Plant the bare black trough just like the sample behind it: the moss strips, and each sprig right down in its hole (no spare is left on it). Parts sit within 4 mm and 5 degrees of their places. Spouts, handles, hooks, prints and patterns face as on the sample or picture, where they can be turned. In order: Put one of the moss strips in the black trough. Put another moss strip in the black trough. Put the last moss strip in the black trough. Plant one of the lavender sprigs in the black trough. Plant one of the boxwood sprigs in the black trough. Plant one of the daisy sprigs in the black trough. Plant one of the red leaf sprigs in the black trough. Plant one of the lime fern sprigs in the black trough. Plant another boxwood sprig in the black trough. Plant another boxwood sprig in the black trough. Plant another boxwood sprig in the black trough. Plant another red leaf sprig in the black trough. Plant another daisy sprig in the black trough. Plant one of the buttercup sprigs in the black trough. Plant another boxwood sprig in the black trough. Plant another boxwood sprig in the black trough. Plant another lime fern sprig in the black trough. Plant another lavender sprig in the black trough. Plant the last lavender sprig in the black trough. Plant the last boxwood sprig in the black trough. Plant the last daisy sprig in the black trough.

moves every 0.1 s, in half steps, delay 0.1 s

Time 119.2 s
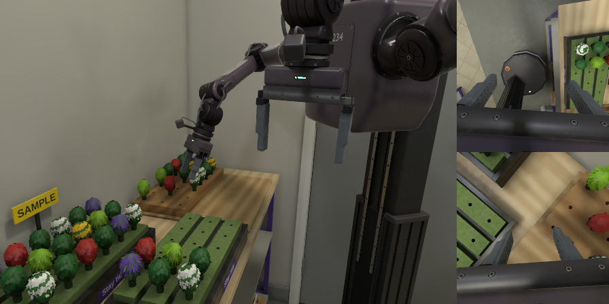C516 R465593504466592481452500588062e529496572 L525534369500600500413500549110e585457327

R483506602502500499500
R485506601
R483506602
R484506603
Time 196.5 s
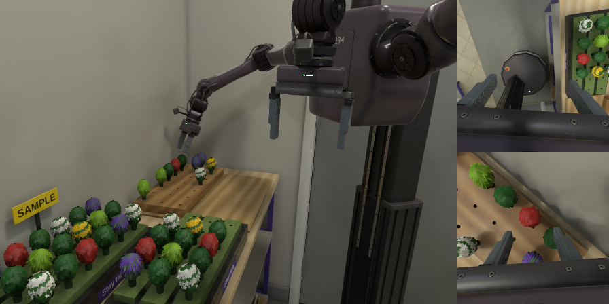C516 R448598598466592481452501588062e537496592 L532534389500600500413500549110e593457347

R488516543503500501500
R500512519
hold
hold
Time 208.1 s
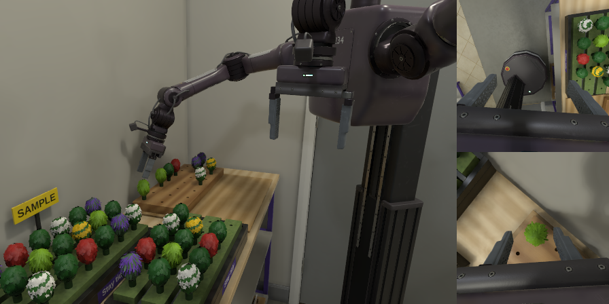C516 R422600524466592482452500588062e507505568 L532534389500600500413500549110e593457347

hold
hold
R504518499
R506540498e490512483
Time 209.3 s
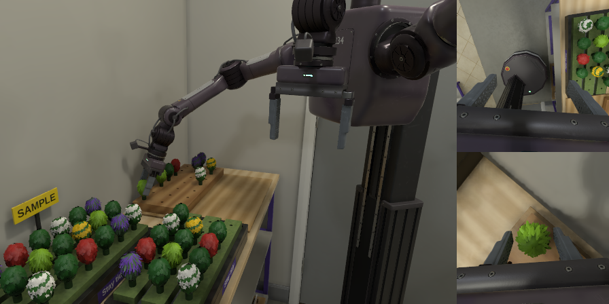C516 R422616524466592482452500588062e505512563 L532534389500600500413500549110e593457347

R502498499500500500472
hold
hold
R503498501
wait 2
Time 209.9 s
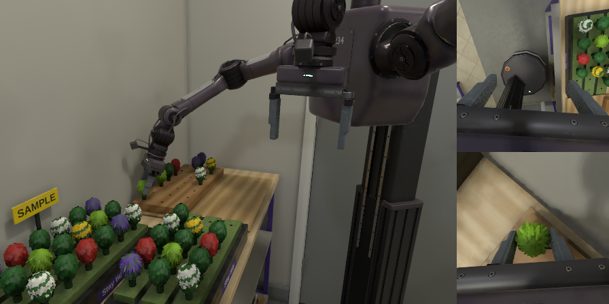C516 R422616524466592482452500588045e505512563 L532534389500600500413500549110e593457347

R502494499
R502472499500500500492
R504444499
R509420497
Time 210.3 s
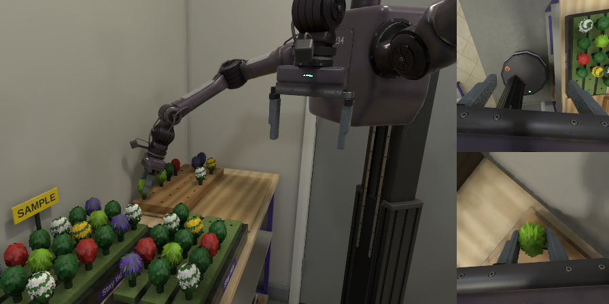C516 R422614524466592482452500588036e505511564 L532534389500600500413500549110e593457347

R520408491
R541416477
R561438463500500500507e519470529
R574464452
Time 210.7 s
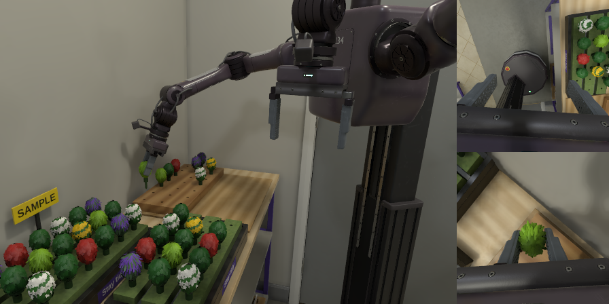C516 R427596522466592482452500588036e509504572 L532534389500600500413500549110e593457347

R582486445
R582500439
R576502433
R569502426
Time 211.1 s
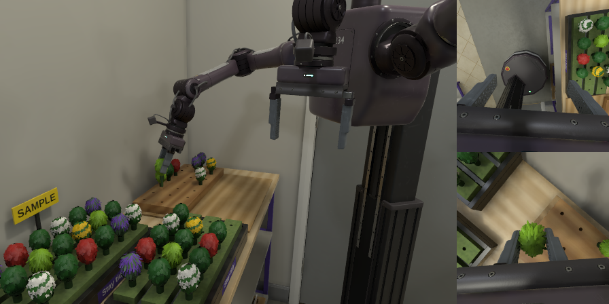C516 R444592510466592482452500588036e513501576 L532534389500600500413500549110e593457347

R566502423
R562502418e468508465
R559502415
R555500415
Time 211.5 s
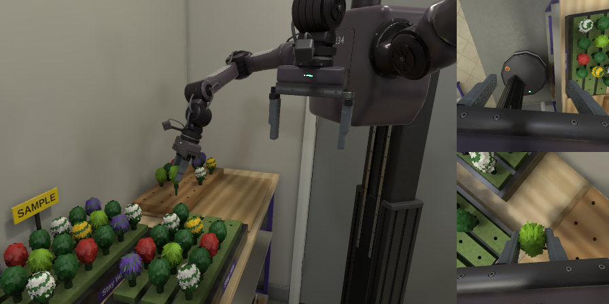C516 R456592496466592482453500588036e509504572 L532534389500600500413500549110e593457347

R555500415
R552500414
R552502414
R550506414e466518417
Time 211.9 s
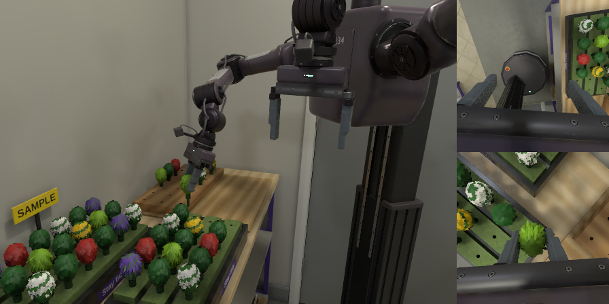C516 R470593474466592482452500588036e501508559 L532534389500600500413500549110e593457347

R548508419
R535514439
R525520462
R514514485
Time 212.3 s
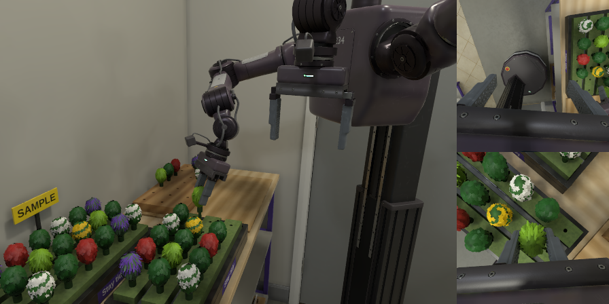C516 R479595457466592482452499588036e495513542 L532534388500600500413500549110e593457347

hold
hold
R501498502
R500500500
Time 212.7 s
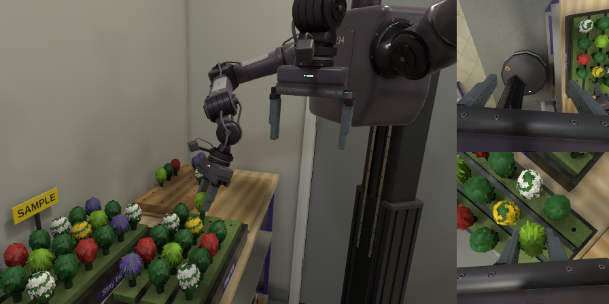C516 R481597455466592482452500588036e495515540 L532534389500600500413500549110e593457347

R501508502
R503518503
R503522503
R501522504
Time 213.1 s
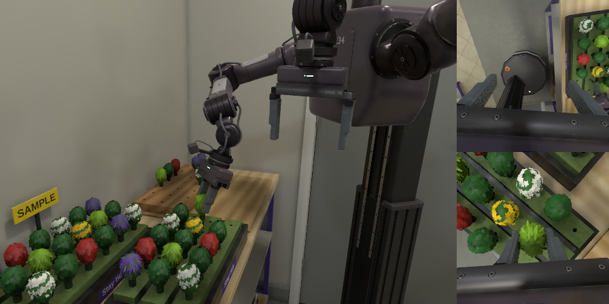C516 R481600455466592482452500588036e496516540 L532534389500600500413500549110e593457347

R501524504
R501524502
R501524502
R503526503
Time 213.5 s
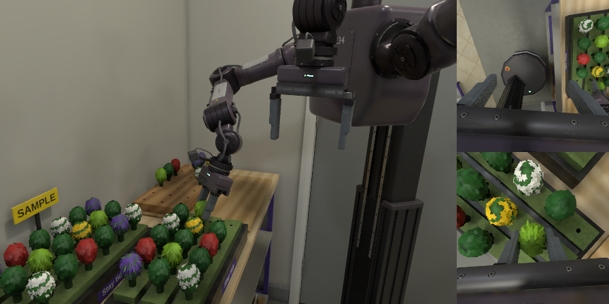C516 R481604454466592482452500588036e497518540 L533534389500600500413500549110e593457347

R503524503e500502494
R501520504e500502494
R501512502
hold
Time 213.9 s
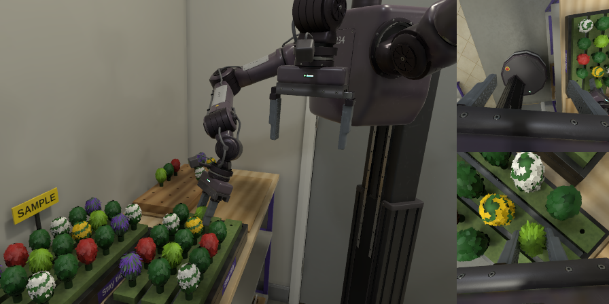C516 R481609455466592482452500588036e497519539 L532534389500600500413500549110e593457347

hold
R501498502500500500500
hold
hold
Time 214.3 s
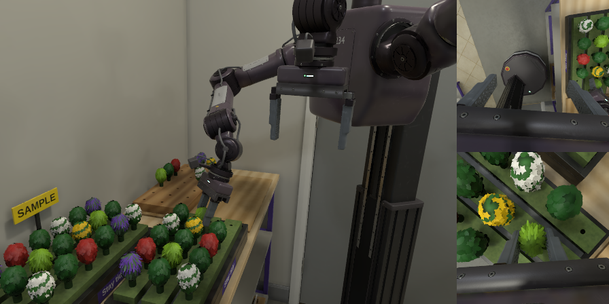C516 R481609454466592482452500588036e497519539 L532534389500600500413500549110e593457347

hold
R501498502500500500526
hold
hold
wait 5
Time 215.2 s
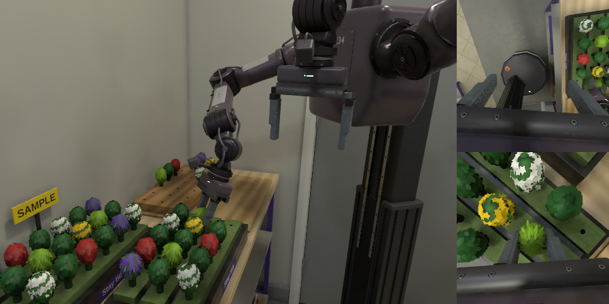C516 R481609454466592482452500588037e497519539 L532534389500600500413500549110e593457347

hold
hold
R503490503
R503466503
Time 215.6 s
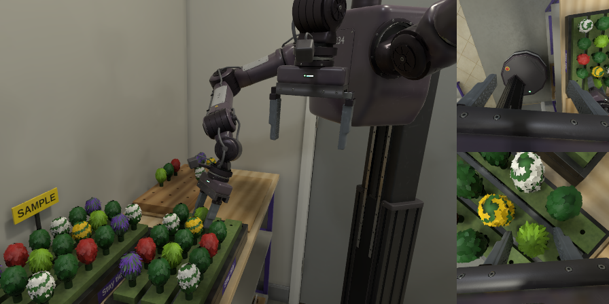C516 R480609454466592482452500588062e497519539 L532534389500600500413500549110e593457347

R503438508
R502418516e491464516
R498420537
R496448573
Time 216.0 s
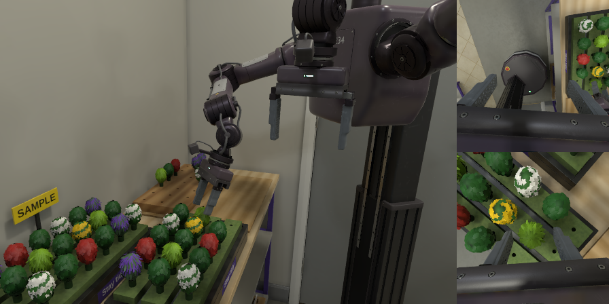C516 R481597456466592482452500588062e496514541 L532534389500600500413500549110e593457347

R494478602
R493496611
R493504611
R492506609e564470596
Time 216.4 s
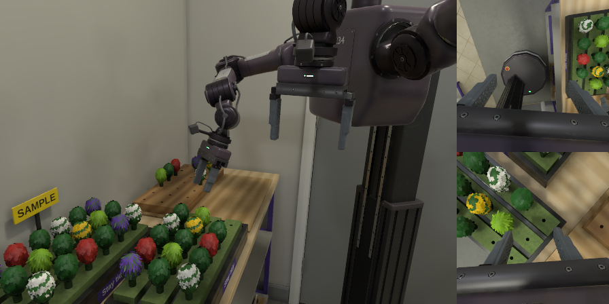C516 R479590472466592482452500588062e502509561 L532534389500600500413500549110e593457347

R494506608
R493504606
R494504608
R494504608
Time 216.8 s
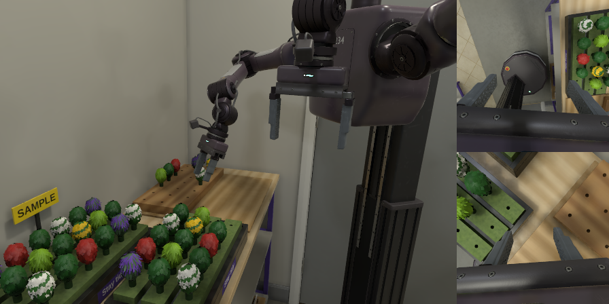C516 R477591499466592482452500588062e519502581 L532534389500600500413500549110e593457347

R494504608
R492506609
R491504607
R493504606
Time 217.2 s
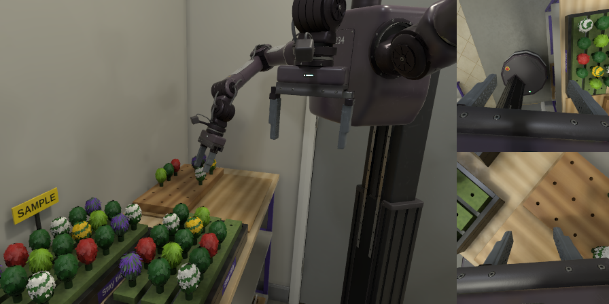C516 R475592523466592482452500588062e537495592 L532534389500600500413500549110e593457347

R494504608
R494504608
R493504606
R493504606e530492506
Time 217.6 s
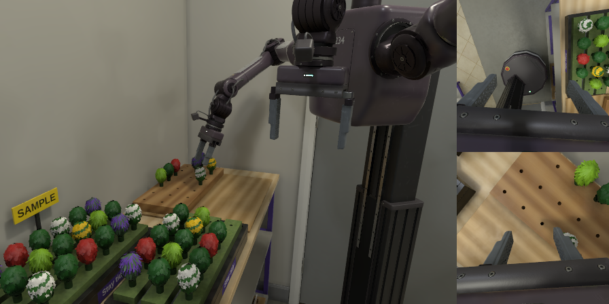C516 R474594547466592482452500588062e550489596 L532534389500600500413500549110e593457347

R493504606e525496504
R493504606500500500500e516496503
R495504606
R493502606
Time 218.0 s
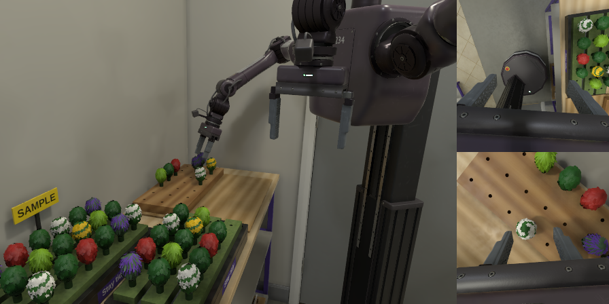C516 R472595571466592481452500588062e556488597 L532534389500600500413500549110e593457347

R495504606
R495504604
R493504605
R493506605
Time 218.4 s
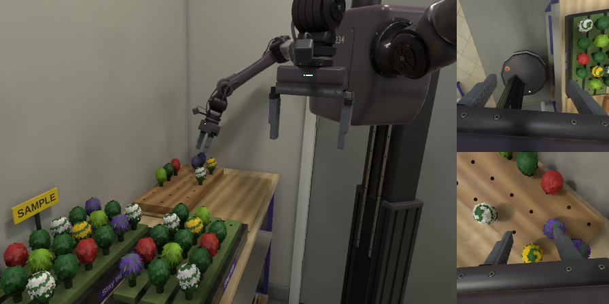C516 R470596592467592481452500588062e554488597 L532534389500600500413500549110e593457347

R495512593
R497520569
R500520542
R502508516
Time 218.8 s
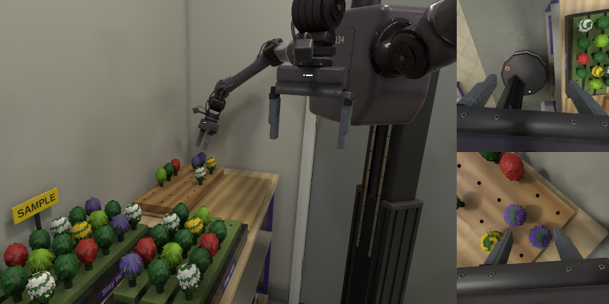C516 R468600615467592481452501588062e547491596 L532534389500600500413500549110e593457347

hold
hold
hold
R501520497
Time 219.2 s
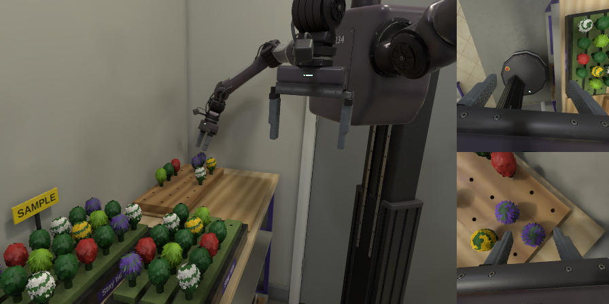C516 R468601617466592482452500588062e546492595 L532534389500600500413500549110e593457347

R501542496
R501552496
R503552497
R504544499
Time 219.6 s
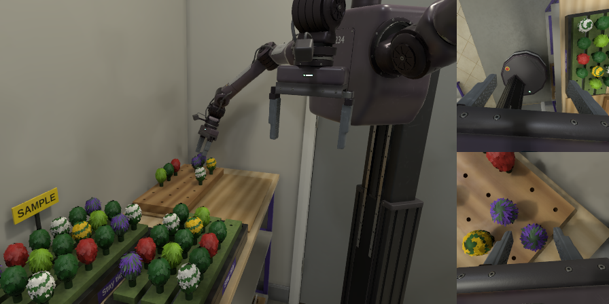C516 R468609617466592481452500588062e541495594 L532534389500600500413500549110e593457347

R504532499
R504518499
hold
hold
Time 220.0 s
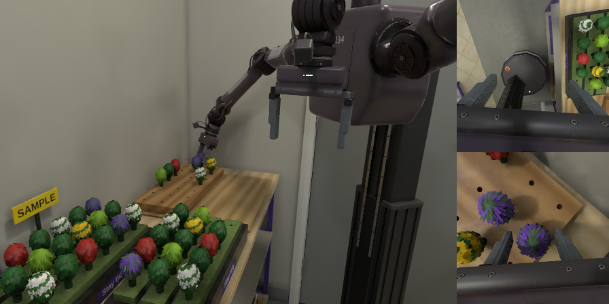C516 R468617617466592481452500588062e537500592 L532534389500600500413500549110e593457347

hold
R502496499500500500472
hold
hold
hold
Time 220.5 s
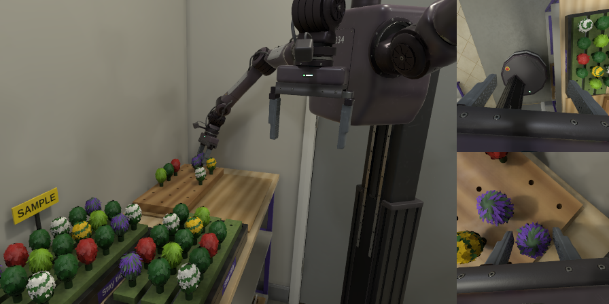C516 R468617617467592481452500588052e537500592 L532534389500600500413500549110e593457347

hold
hold
R502482499
R502452499500500500493
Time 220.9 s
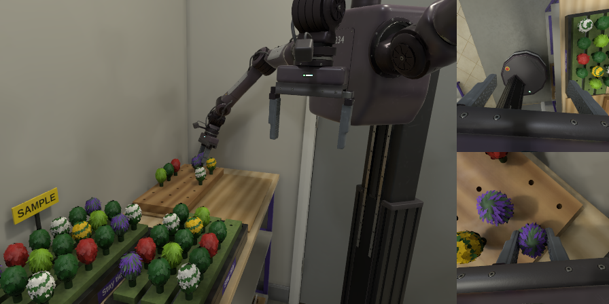C516 R468616617467592481452500588038e537500592 L532534389500600500413500549110e593457347

R503422497
R503402490
R506400475
R508410446e560474513
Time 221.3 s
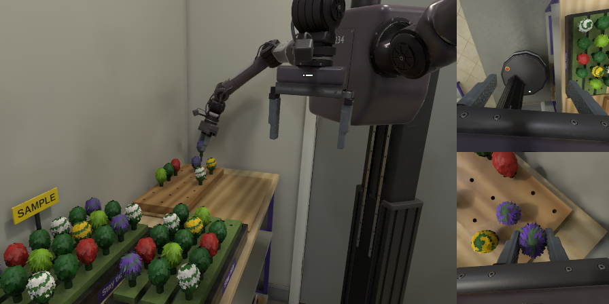C516 R468602616466592482452500588037e546492595 L532534389500600500413500549110e593457347

R508430421500498500506
R511452405
R512472396
R510484392
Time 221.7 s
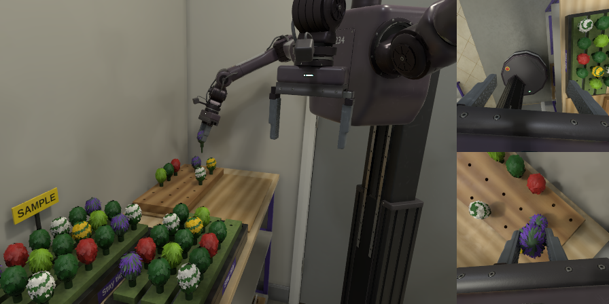C516 R470586601467592482452500588036e558486597 L532534389500600500413500549110e593457347

R510494390
R512500390
R512504390
R512504392
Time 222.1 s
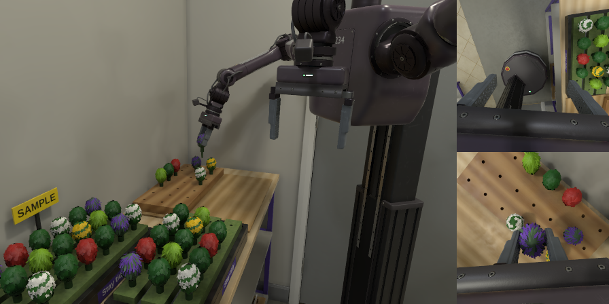C516 R472585574467592482452500588036e561485597 L532534389500600500413500549110e593457347

R514506391e477516500
R514506389
R512506390
R513506393
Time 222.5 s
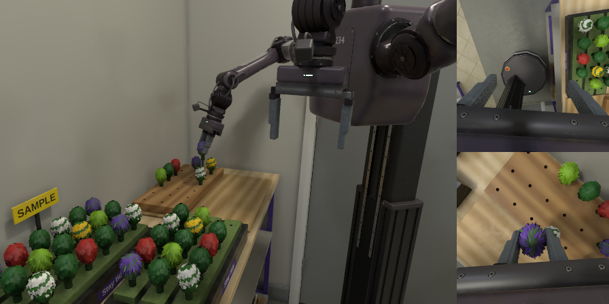C516 R474586550466592482452500588036e556488597 L532534389500600500413500549110e593457347

R514506391
R516506390
R517506392
R517506392
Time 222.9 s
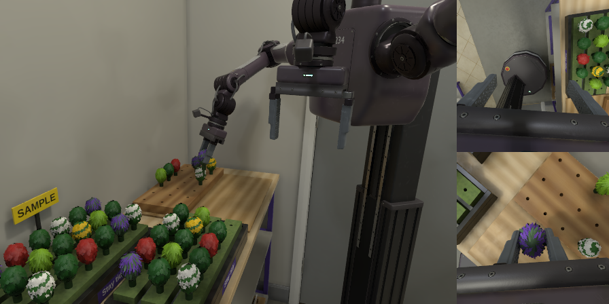C516 R477588526466592482452500588036e543492595 L532534389500600500413500549110e593457347

R519506391
R521506393e409532447
R521506393
R522504395
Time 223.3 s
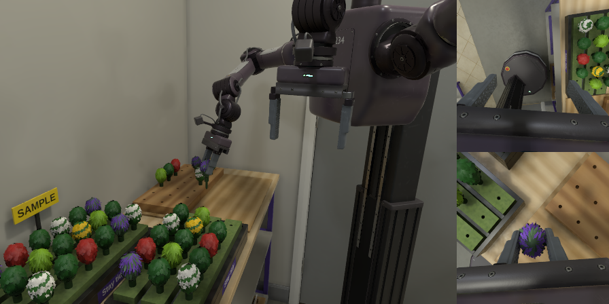C516 R481590502466592482452500587036e525500586 L532534389500600500413500549110e593457347

R526506395500502500500
R528506394
R533506395e430534393
R538506397e441528387
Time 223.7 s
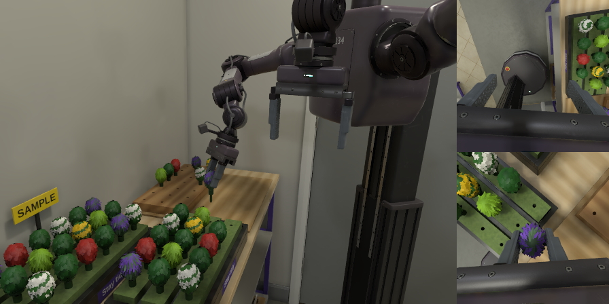C516 R485591481466592482452500588036e506508567 L532534389500600500413500549110e593457347

R538508399e454530383
R538510399e467532382
R535514413e481528399
R527522437e493522426
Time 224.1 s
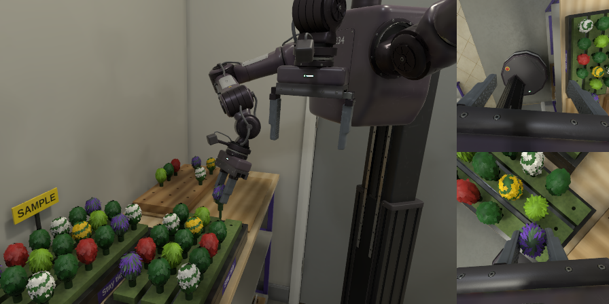C516 R494594456466592482452500588036e496515541 L532534389500600500413500549110e593457347

R516522467
R507510489
hold
hold
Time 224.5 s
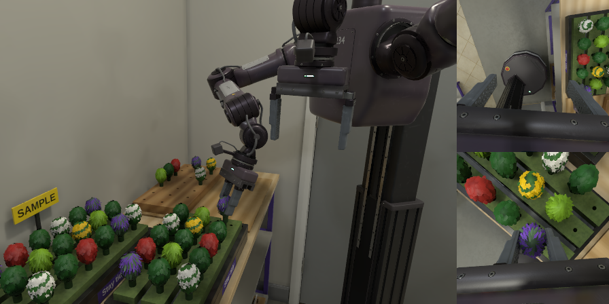C516 R497598449466592482452500588036e495518531 L532534389500600500413500549110e593457347

hold
hold
hold
R501500504
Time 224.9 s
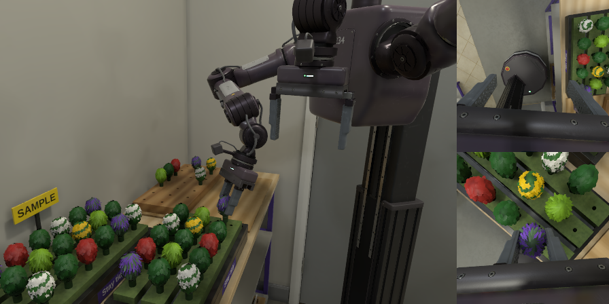C516 R496598449466592482452500588036e495518531 L532534389500600500413500549110e593457347

hold
hold
R501498504
hold
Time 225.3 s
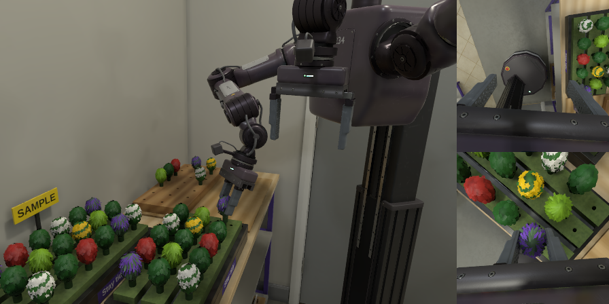C516 R496598450466592482452500588036e495518531 L532534389500600500413500549110e593457347

R501500502
R501508502
R501518504
R501522504
R501524504
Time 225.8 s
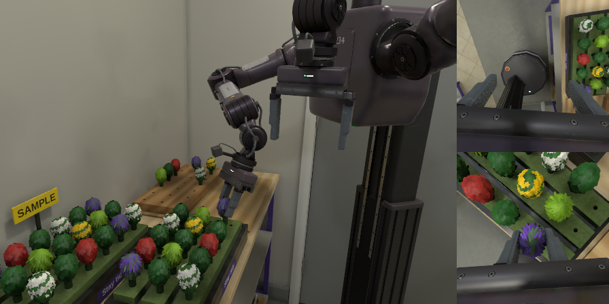C516 R496600450466592482452500588036e496519531 L532534389500600500413500549110e593457347

R501524504
R501524504
R501526504
R501526504
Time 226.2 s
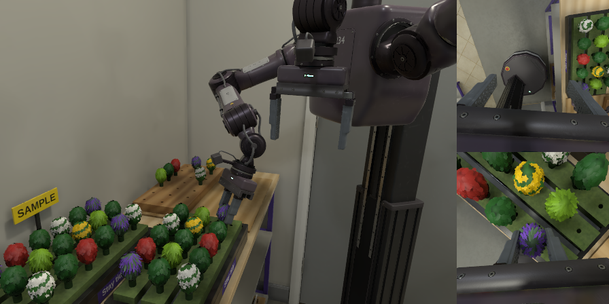C516 R496604450466592482452500588036e497521532 L533534389500600500413500549110e593457347

R501522504
R501518504
R501512504
hold
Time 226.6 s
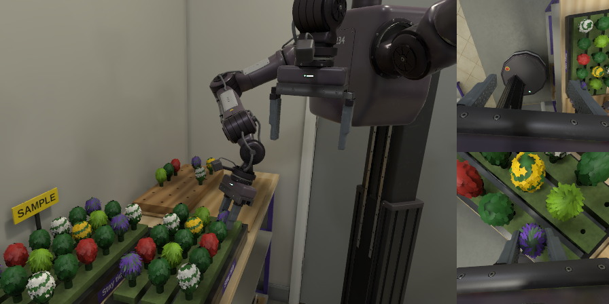C516 R496609450466592482452500588036e497523532 L532534389500600500413500549110e593457347

hold
hold
R501500502500500500500
hold
hold
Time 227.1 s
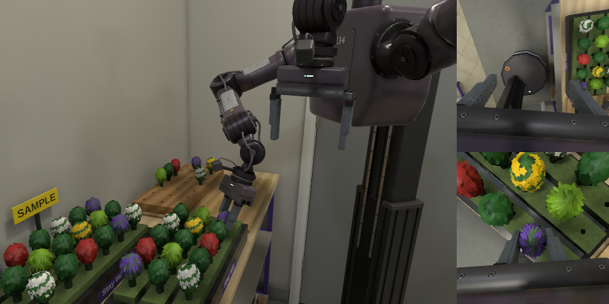C516 R496609450466592482452500588036e497523533 L532534389500600500413500549110e593457347

hold
R501498502
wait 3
R503498501500500500526
hold
hold
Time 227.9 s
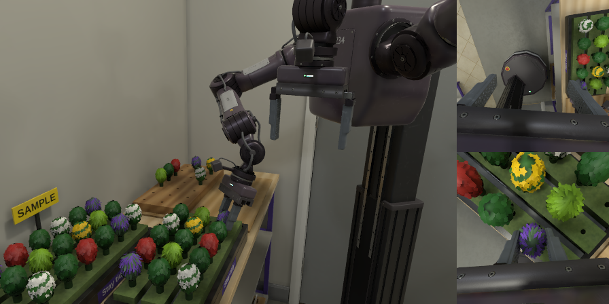C516 R496609450466592482452500588036e497523532 L532534389500600500413500549110e593457347

hold
hold
R501500504
R501494504
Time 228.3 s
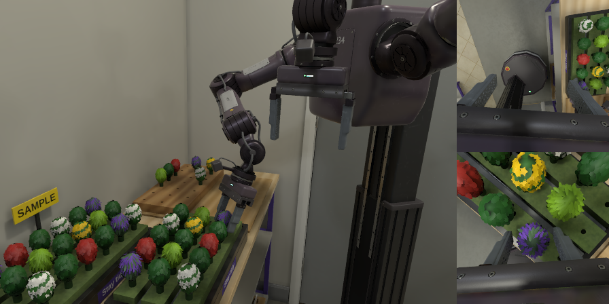C516 R496609450466592482452500588062e497523532 L532534389500600500413500549110e593457347

R501472504
R501446504
R500422506e487470498
R494412519e478442504
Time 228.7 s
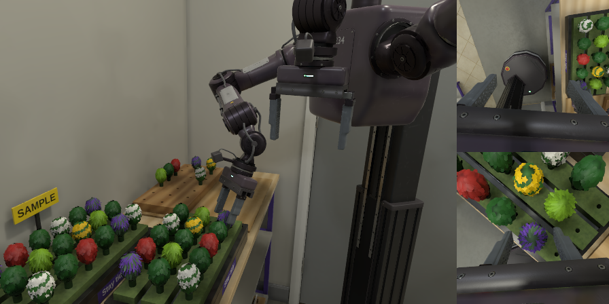C516 R496601450466592481452500588062e497522533 L532534389500600500413500549110e593457347

R481428549e485436541
R469454581e505452585
R465478598e524468608
R463494600e540482613
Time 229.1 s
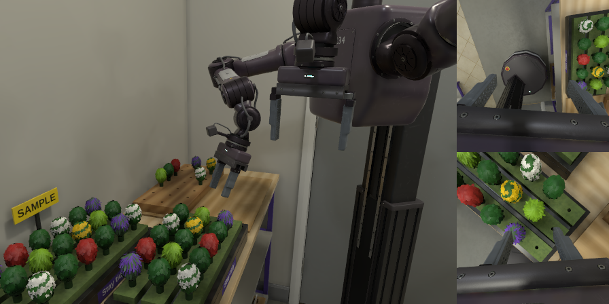C516 R491587462466592482452500588062e495510542 L532534388500600500413500549110e593457347

R463504600e555488612
R465508599
R467506599
R472506599
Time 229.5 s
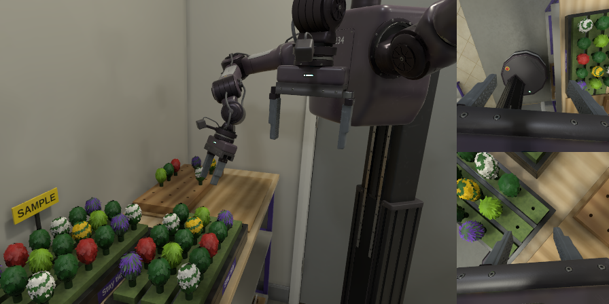C516 R483588484466592482452500588062e506506567 L532534389500600500413500549110e593457347

R475506602
R477508604
R479508603
R479506603
